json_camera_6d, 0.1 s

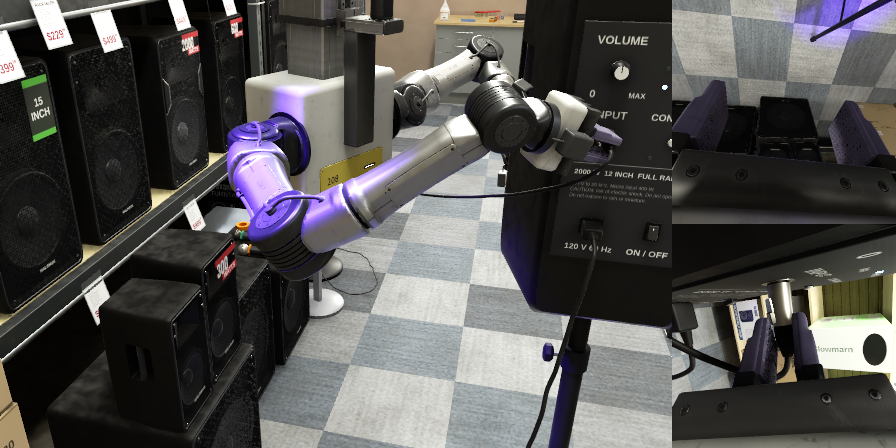R 368 -110 884, 91 16 38, 33 -83 -45, 17. L 464 -43 1647, 3 93 37, -33 36 -87, 94. Base. Camera 1806, 0 -91 -42
{"right": {"position": [0.368, -0.110, 0.884], "rotation": [-0.242, -0.536, 0.809, 0.331, -0.829, -0.450], "gripper": 0.017}, "left": {"position": [0.464, -0.043, 1.647], "rotation": [0.943, 0.091, -0.321, -0.332, 0.356, -0.874], "gripper": 0.094}, "base": [0.000, 0.000, 0.000]}

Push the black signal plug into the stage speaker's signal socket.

{"right": {"position": [0.368, -0.109, 0.883], "rotation": [-0.243, -0.528, 0.814, 0.332, -0.834, -0.441], "gripper": 0.035}, "left": {"position": [0.464, -0.043, 1.647], "rotation": [0.943, 0.091, -0.321, -0.332, 0.356, -0.874], "gripper": 0.094}, "base": [0.000, 0.000, 0.000]}
